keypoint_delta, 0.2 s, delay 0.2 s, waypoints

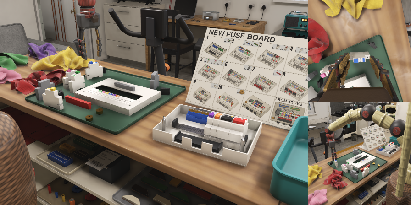R -289 363 1336, 0 100 -1, 82 0 57, 60. Base. Camera 480, 0 42 91, 100 0 0

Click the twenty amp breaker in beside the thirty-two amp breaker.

R497536501501500499501500499 B500501500
